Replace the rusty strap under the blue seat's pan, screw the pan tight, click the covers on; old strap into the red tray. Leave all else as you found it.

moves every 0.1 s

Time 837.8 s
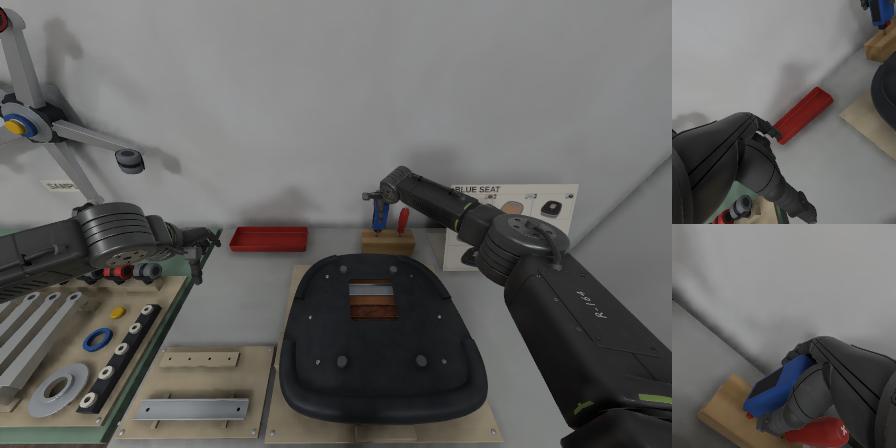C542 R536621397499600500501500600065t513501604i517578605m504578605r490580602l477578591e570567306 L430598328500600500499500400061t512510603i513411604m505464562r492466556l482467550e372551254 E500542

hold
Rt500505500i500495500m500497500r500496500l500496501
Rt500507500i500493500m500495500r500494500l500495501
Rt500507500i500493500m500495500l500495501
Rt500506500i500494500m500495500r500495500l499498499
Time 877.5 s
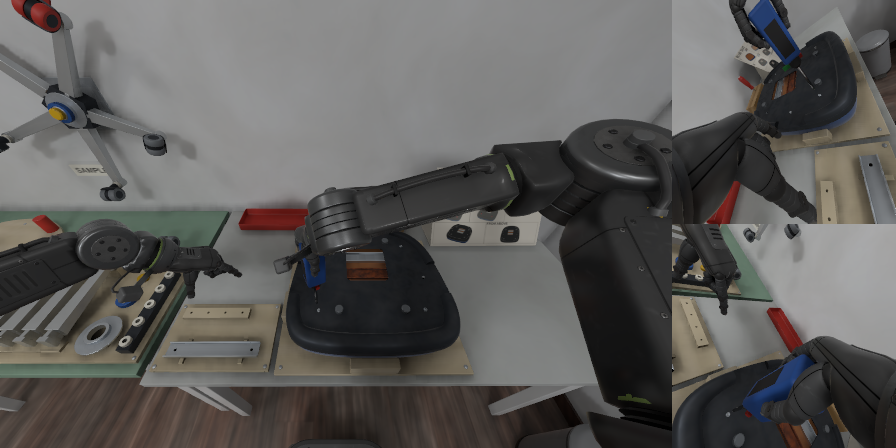C542 R486591321500600500454500589037t515513605i518562605m504562605r490561603l477558592e572532303 L433608320500600500415500447061t512510603i513411604m505464562r492466556l482467550e371555249 E500542

Rt501524494i499488498m499493498r500496499
hold
hold
hold
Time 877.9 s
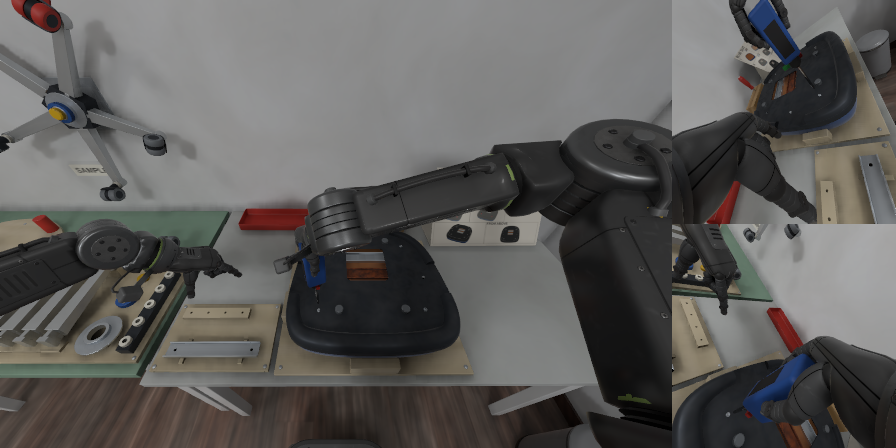C542 R486591321500600499454500589036t515513605i517563605m503562605r489561602l477558592e572532303 L433608320500600500415500447061t512510603i513411604m505464562r492466556l482467550e371555249 E500542

hold
hold
hold
hold
hold
Rt499523494
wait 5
Rt498523494i501487497
hold
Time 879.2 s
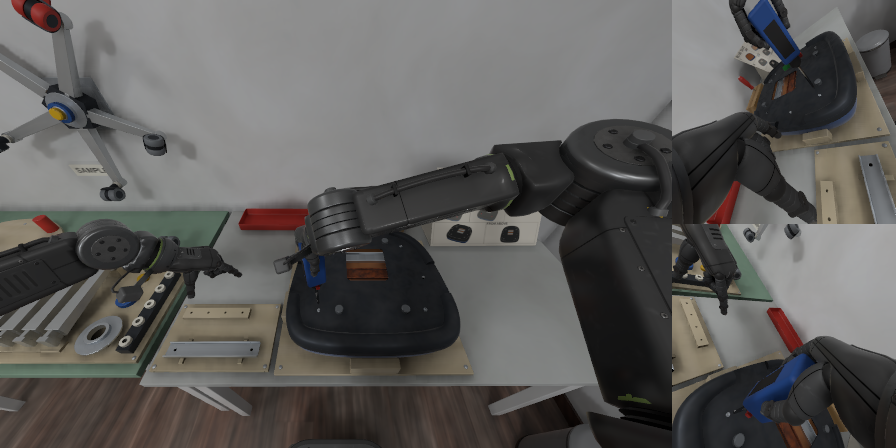C542 R486591321500600500454500589036t515513604i517563605m503562605r489561602l477558592e572532303 L433608320500600500415500447061t512510603i513411604m505464562r492466556l482467550e371555249 E500542

hold
hold
hold
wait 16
R501507499
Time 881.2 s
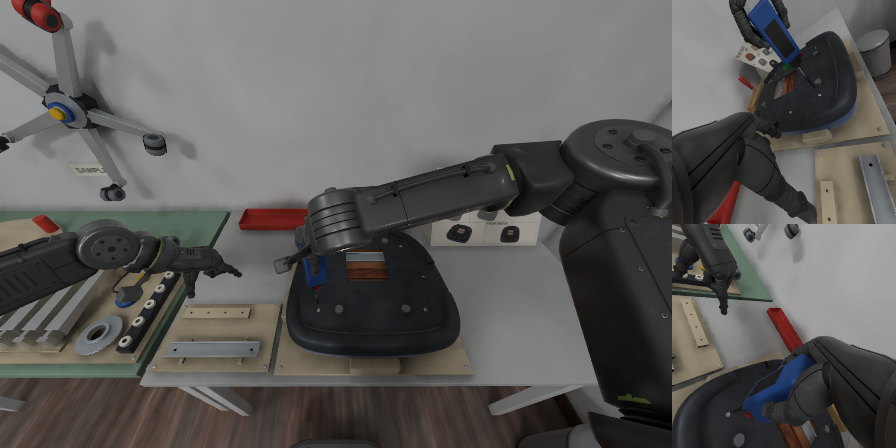C542 R486591321500600500454500589037t514513604i518562605m503562605r489561602l477558592e572532303 L433608320500600500415500447061t512510603i513411604m505464562r492466556l482467550e371555249 E500542

R502514499
R502518498
R502515498
R501512498
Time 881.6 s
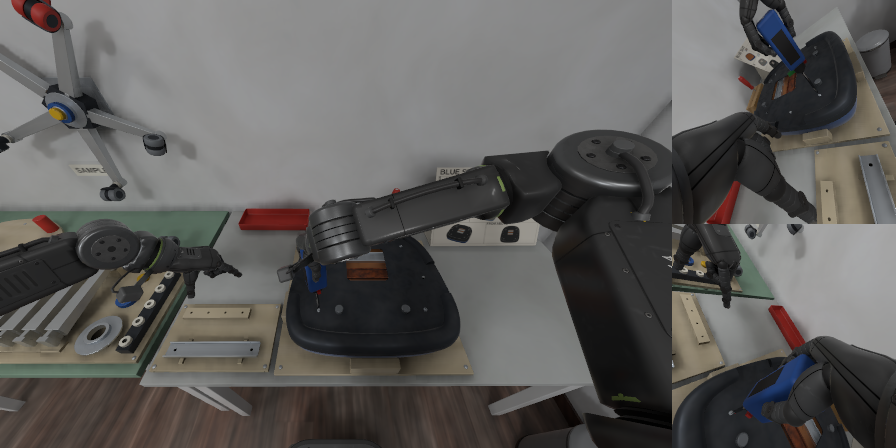C542 R486596321500600500454500589037t514513604i518562605m503562605r489561602l477558592e572536304 L433608320500600500415500447061t512510603i513411604m505464562r492466556l482467550e371555249 E500542

R501510499
R501509499
R501508499
R501508499
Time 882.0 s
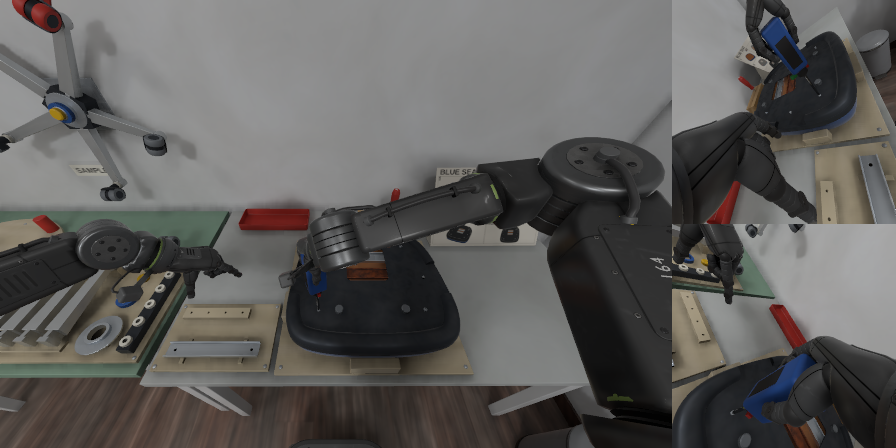C542 R486599321500600500454500589036t514513604i518562605m503562605r489561602l477558592e572538305 L433608320500600500415500447061t512510603i513411604m505464562r492466556l482467550e371555249 E500542

R501507500
R501507500500498500500
R500507499500496500500
R501507497499494500500
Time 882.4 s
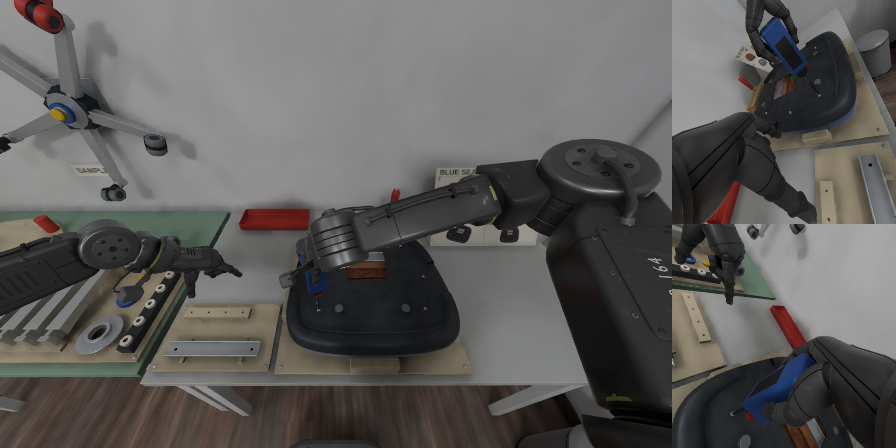C542 R486599322499600500453499588036t514513604i518562605m503561605r489561602l477558592e572538306 L433609321500600500415500447061t512510603i513411604m505464562r492466556l482467550e371555250 E500542

R503506496499493499500t501524495m501494499e504501499
R504507498499492499500e506502499
R505507500500492500500e507501498
R503507500500494500500e505502499
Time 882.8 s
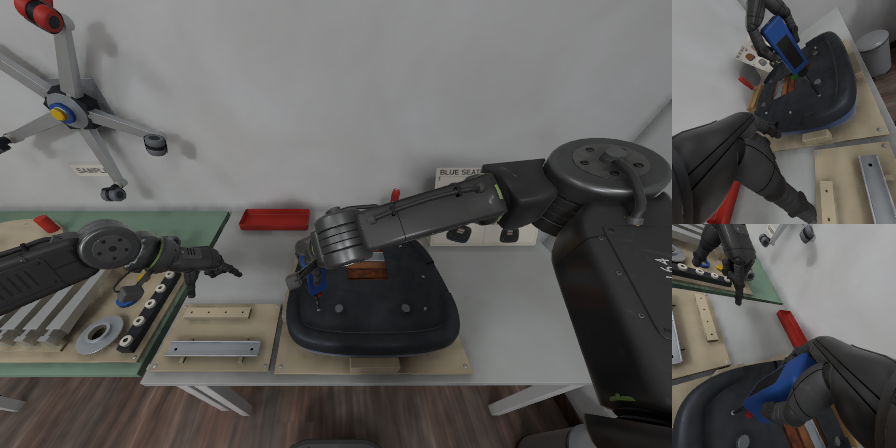C542 R486599321500600500445500584036t515513604i518562605m503561605r489560602l477558592e574538305 L433609321500600500415500447061t512510603i513411604m505464562r492466556l482467550e371555250 E500542

hold
R501507499
hold
hold
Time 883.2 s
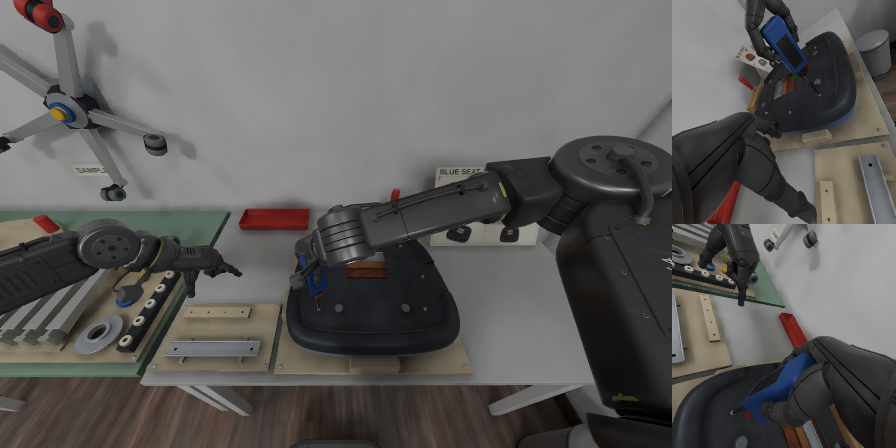C542 R486598322500600501443499582036t515513604i518562605m503561605r489560602l477558592e574537305 L433608321500600500415500447061t512510603i513411604m505464562r492466556l482467550e371555250 E500542

hold
hold
hold
hold
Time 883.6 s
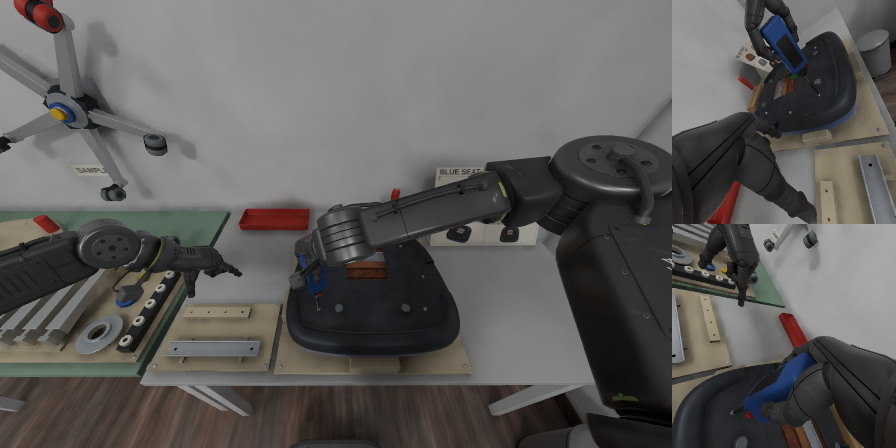C542 R486598322500600501443499582036t515513604i518562605m503561605r489560602l477558592e574537305 L433608321500600500415500447061t512510603i513411604m505464562r492466556l482467550e371555250 E500542

hold
R502507500
hold
hold
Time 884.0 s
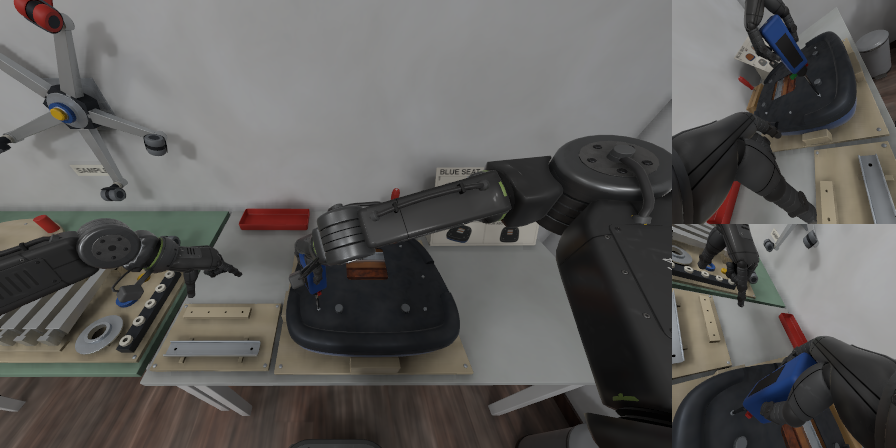C542 R486598322500600501443499582036t515513604i518562605m503561605r489560602l477558592e574537305 L433608321500600500415500447061t512510603i513411604m505464562r492466556l482467550e371555250 E500542

hold
hold
hold
hold
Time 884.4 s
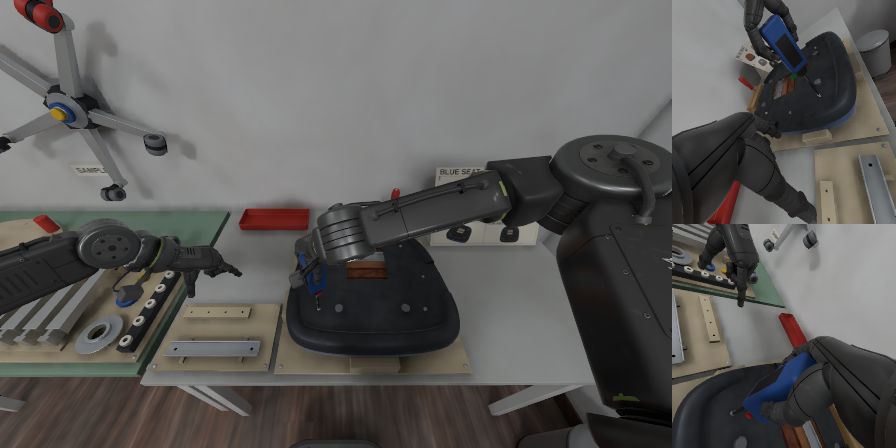C542 R486598322500600501443499582036t515513604i518562605m503561605r489560602l477558592e574537305 L433608321500600500415500447061t512510603i513411604m505464562r492466556l482467550e371555250 E500542

R502507499
hold
hold
hold
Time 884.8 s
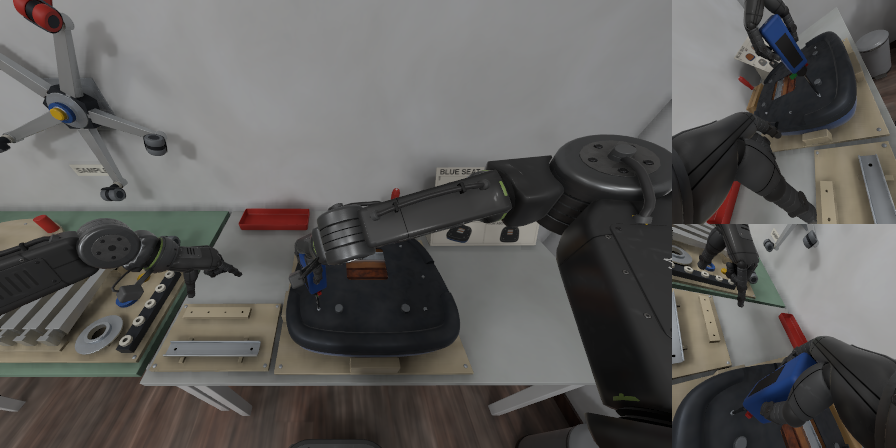C542 R486598322500600500443500582036t515513604i518562605m503561605r489560602l477558592e574537305 L433608321500600500415500447061t512510603i513411604m505464562r492466556l482467550e371555250 E500542

hold
hold
hold
R502506499
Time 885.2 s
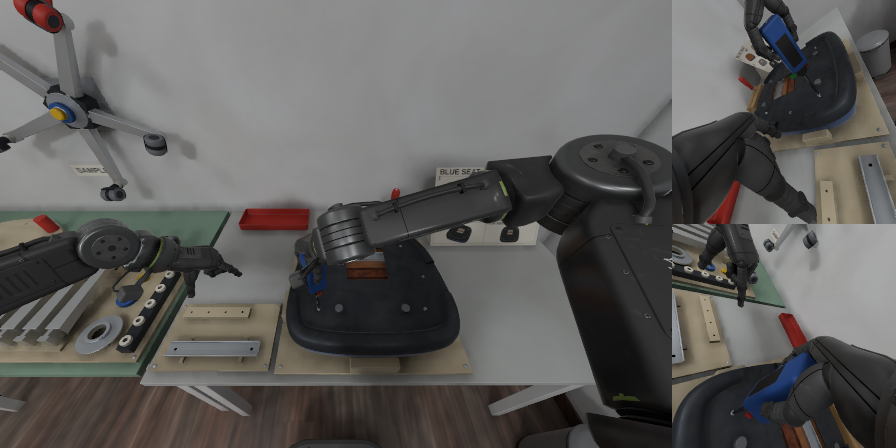C542 R486598322500600501443499582036t515513604i518562605m503561605r489560602l477558592e574537305 L433608321500600500415500447061t512510603i513411604m505464562r492466556l482467550e371555250 E500542

R502500499
R502492500
R502480502
R502469506
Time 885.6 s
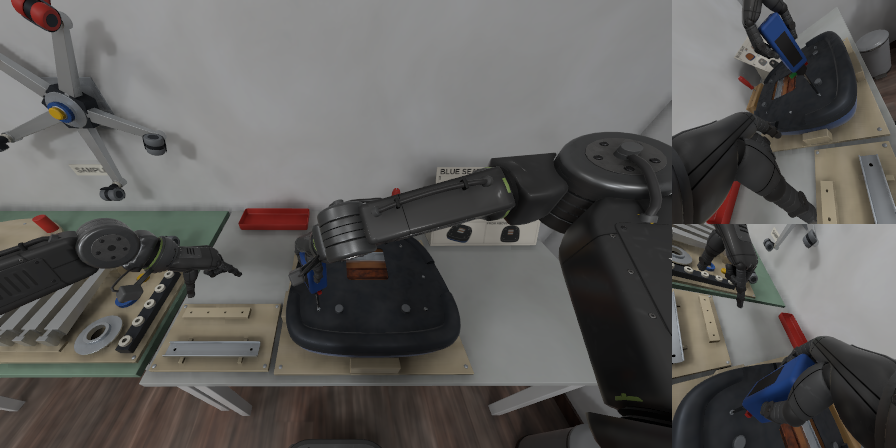C542 R486596321500600500443500582037t515513604i518562605m503562605r489561602l477558592e574535303 L433608320500600500415500447061t512510603i513411604m505464562r492466556l482467550e371555249 E500542

R503470520500501500500
R504479537500502500500e501495499
R505490551500503500500e498502502
R506495559500503501500e495507504
